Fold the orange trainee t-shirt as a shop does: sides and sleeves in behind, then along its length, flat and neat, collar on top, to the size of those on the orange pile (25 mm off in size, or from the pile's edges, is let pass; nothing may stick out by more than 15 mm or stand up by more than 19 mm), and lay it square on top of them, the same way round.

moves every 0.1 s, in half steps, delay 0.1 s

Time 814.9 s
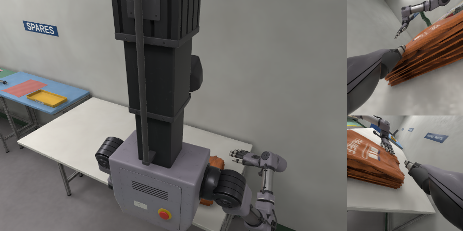C532 R598741505479594526438467571029t555604574i530643597m505653602r480644597l456622585e592725407 L502764537549587494413549510028t555396574i530359600m505347602r480355598l456380589e435732469

L498518501
L498514501
L498512501i500497496
L497512499i500497495
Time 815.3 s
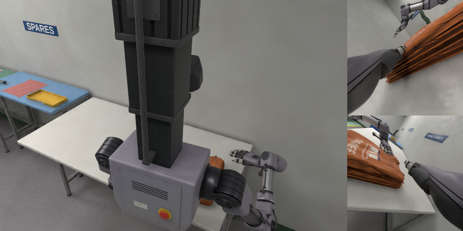C532 R598741505479594526438467571029t555604574i530643597m505653602r480644597l456622585e592725407 L502767538549587494414549510029t555396574i530358599m505346602r480355598l456380588e435732469

L498508501i500497495
L496508501
L496508500i500498495
L496508500i500498495
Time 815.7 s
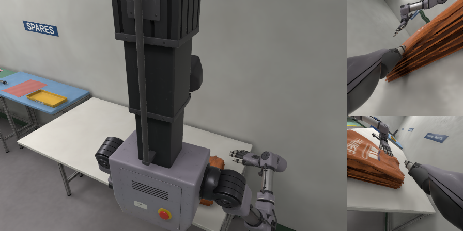C532 R599741505479594526438467571029t555604574i530643597m505653602r480644597l456622585e592725407 L501768538549587494414550510030t555396574i530356597m505346602r480355597l456380588e435732469

L494506500i500498495
L494504502i500500499m500501501
L494504500i500501502m500502501r500502502
L494504500i500503505
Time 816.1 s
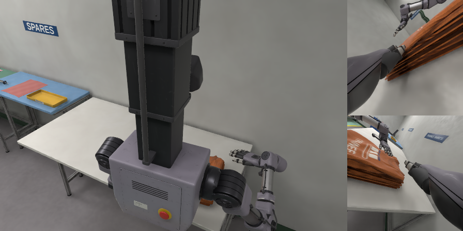C532 R599741505479594526438467571029t555604574i530643597m505653602r480644597l456622585e592725407 L500769538549587494414550510031t555396574i531354592m505345601r480354596l456380588e435732470

L494504500
L494504500i500503504m500502502r500502502
Li500503504l500501501
L496504500r500503503l500498497
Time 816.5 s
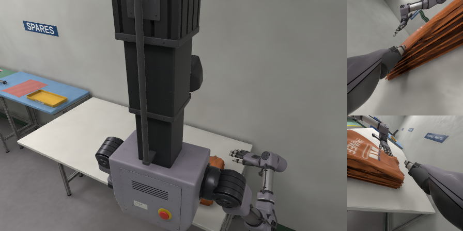C532 R599741505479594526438467571029t555604574i530643597m505653602r480644597l456622585e592725407 L500769538549587494414550510030t555396574i530356595m505346601r480355596l456380588e434732470

Li500503504m500502503
hold
hold
L496498500i500503504r500502503
L494490500500498504500
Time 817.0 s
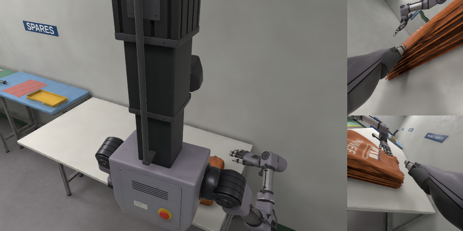C532 R599741505479594526438467571029t555604574i530643597m505653602r480644597l456622585e592725407 L500769538549587494414550510030t555396574i530356597m505347602r480355597l456380588e434732470

L494484500
L496484500500500504500
L498482501m500499500
L499480503m500499499r500499499
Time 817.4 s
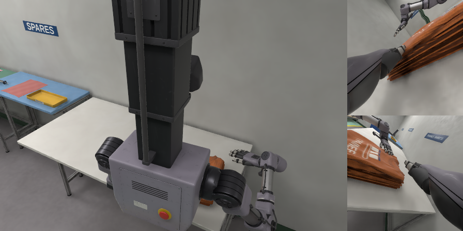C532 R598741505479594526438467571029t555604574i530643597m505653602r480644597l456622585e592725407 L498765539547588494412547510028t555396574i530359599m505348603r480357600l456380588e433732470

L495480504501500502500i500499498r500499498
L491478504501498502500r500499498
L485476506499496503500i500498497r500499499
L478474511500492504500
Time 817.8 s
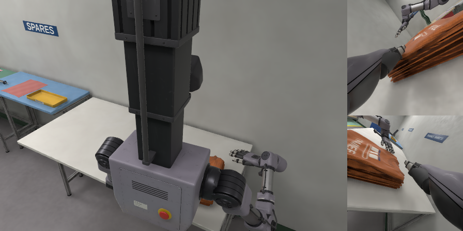C532 R599741505479594526438467571029t555604574i530643597m505653602r480644597l456622585e592725407 L496760539546589495412546509029t555396574i530358598m505347602r480356598l456380588e431731470

L475472514500492504500
L471472514500492504500
L471470514501492504500
L471470514501490504500
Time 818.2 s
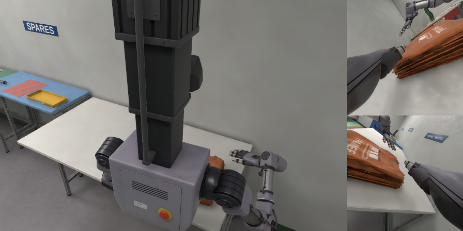C532 R598741505479594526438467571029t555604574i530643597m505653602r480644597l456622585e592725407 L490754543543590498410543503029t555396574i530357597m505347602r480355598l456380588e424729471

L471472514500490504500
L471472514500492504500
L472470516500492504500
L472470516500492504500l500501501
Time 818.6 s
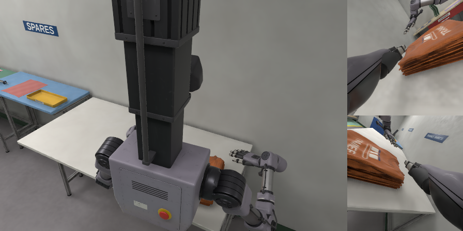C532 R598741505479594526438467571029t555604574i530643597m505653602r480644597l456622585e592725407 L484748546540592501408540497029t555396574i530357597m505347602r480355598l456380588e418727472

L469470514500492504500l500498497
L471474514500492504500
L484484508501494502500
hold
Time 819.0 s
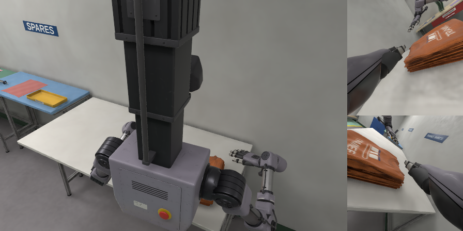C532 R598741505479594526438467571029t555604574i530643597m505653602r480644597l456622585e592725407 L478742549537593503408537492029t555396574i530357597m505347602r480355598l456380589e412724474

hold
L500500500
R499498498 L497498499
R499490486500504500500 L492488490500496500500
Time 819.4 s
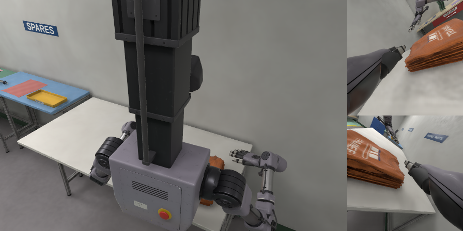C532 R598741505479594526438467571029t555604574i530643597m505653602r480644597l456622585e593725407 L478742549537593503408537491029t555396574i530357597m505347602r480355598l456380588e412724474

R498480468500510500500 L487476479499490503500
R497474460499512503500 L483472472499488503500
R499472460499512503500 L483472472500490500500
R499472464500510500500 L484470476500490500500
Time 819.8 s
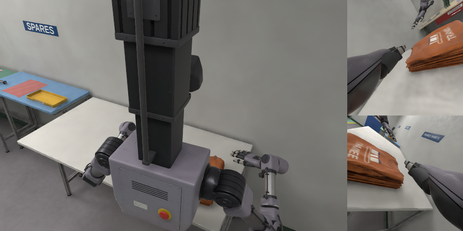C532 R598735498481594527444467576029t555604574i530643597m505653602r480645597l456622585e597723396 L475737544536593506408536484029t555396574i530357597m505347602r480355598l456380588e402721469

R498472462500510500500 L484470476499490503500
R498474462500510500500 L483470474499488503500
R498474462501510502500 L483470474500488500500
R496472463501512502500 L483470474500490500500
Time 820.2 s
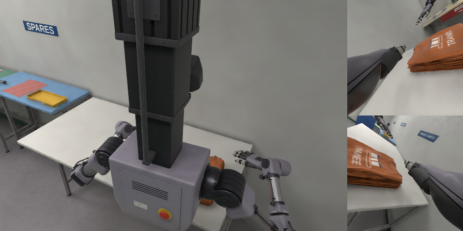C532 R598729490483594529450467580029t555604574i530643597m505653602r480645597l456622585e605716382 L471730539534594509409535476029t555396574i530357597m505347602r480355598l456380588e390714465

R498472462500512500500 L483470474501490502500
R499474464500510500500 L484472476499490503500
R499474464498510501500 L484472476498490501500
R498476467498510501500 L485474478500490500500l500501501
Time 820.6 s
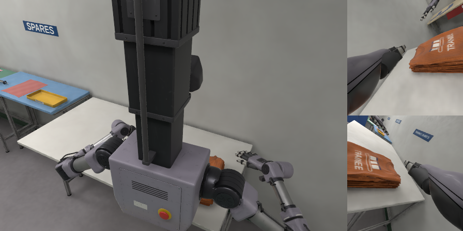C532 R598723482486594530458467584029t555604574i530643597m505653602r480645597l456622585e616698367 L468724533532594511411534469029t555396574i530357597m505347602r480355598l456380588e376700463

R502480471500510500500 L486478480501490502500l500498497
R499486481 L492482484
R494492491501500502500 L498490490
L499496498
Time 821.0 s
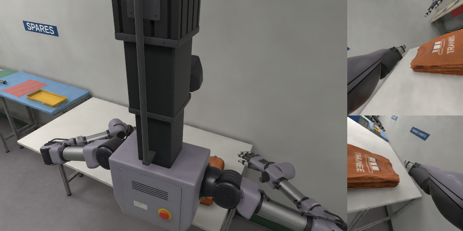C532 R597720477486594530462467586029t555604574i530643597m505653602r480645597l456622585e626668363 L466720530530594513412533465029t555396574i530357597m505347602r480355598l456380589e366679465

L500498500499500498500
hold
hold
Lt501500500i500500501
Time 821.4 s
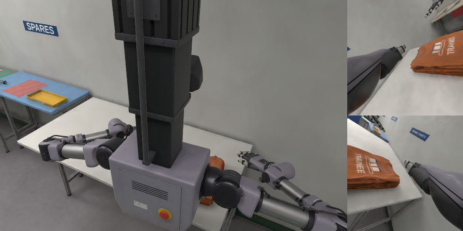C532 R597720477486594530462467586029t555604574i530643597m505653602r480645597l456622585e626667363 L466719530531594512413534465029t555396574i530357597m505347602r480355598l456380588e366678465

Lt514512507i499506508m500503504r500501501
Lt523538524i498516516m500515512r501507507l500498498
Lt509568541i496531524m500530519r502516514l501505505
Lt472588544i496531520m500535517r503529520l503512511
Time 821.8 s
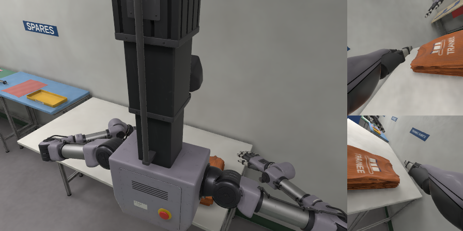C532 R597720477486594530462467586029t555604574i530643597m505653602r480645597l456622585e626667363 L466720530531594512413534465047t577429596i528372612m505362615r481362605l456380589e366678465

Lt441582527m500530510r502523514l504516514
Lm500519504r502519508
Lt473526498i500503501r501512504
Lt488509497l501503502
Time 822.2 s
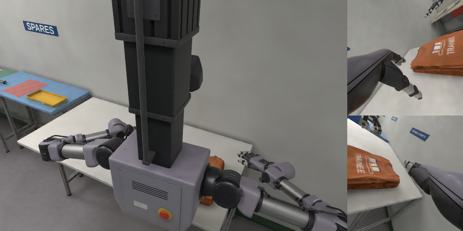C532 R597720477486594530462467586029t555604574i530643597m505653602r480645597l456622585e626667363 L466720530531594512413534465096t520509624i526394624m505393625r483390620l460396602e366678465

Rt501500500
Rt514488507i499494507m500497504r500499501
Rt523462524i498486514m500484513r501493508l500498502 Lt499501500
Rt509432541i497470523m500475518r502480517l502494507
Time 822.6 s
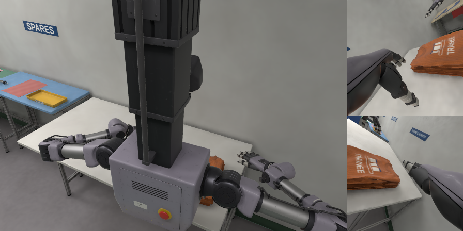C532 R597720477486594530462467586036t569592582i530637604m505649607r480643599l456622586e626667363 L466720530531594512413533465096t515512623i526394624m505394625r484394622l460398603e366678465

Rt471412544i497470520m500462518r503472519l503487513
Rt441418528m500474511r503472516l504484514
Ri499489505m500483505r502481509l502489509
Rt474476499m500491501r501490504
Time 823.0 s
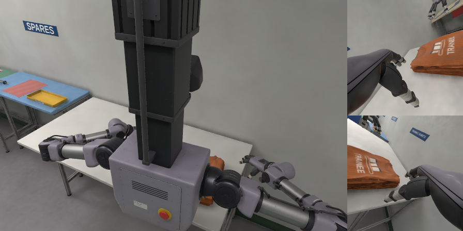C532 R597720477486594530462467586096t526497626i526608623m505613625r483611620l459606600e626667363 L466720530531594512413533465096t515512623i526394624m505394625r484394622l460398603e366678465

Rt489491497l501496502
Rr500498500l501497502
hold
Rl500499501
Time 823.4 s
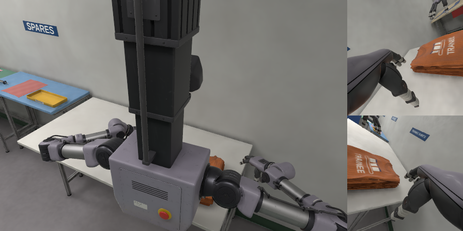C532 R597720477486594530462467586096t516489623i526606624m505607625r484606622l460603603e626667363 L466720530531594512413533465096t515512623i526394624m505394625r484394622l460398603e366678465

hold
hold
hold
hold
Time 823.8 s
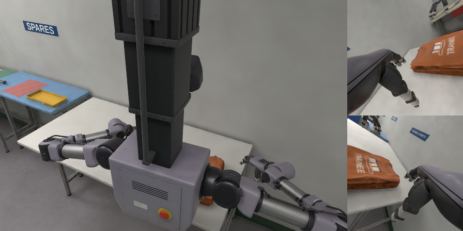C532 R597720477486594530462467586096t516488623i526606624m505607625r484606622l460602603e626667363 L466720530531594512413533465096t515512623i526394624m505394625r484394622l460398603e366678465

hold
hold
hold
hold
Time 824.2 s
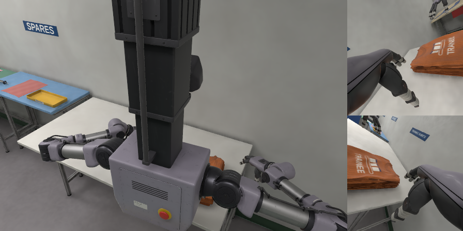C532 R597720477486594530462467586096t516488623i526606624m505607625r484606622l460602603e626667363 L466720530531594512413533465096t515512623i526394624m505394625r484394622l460398603e366678465

done
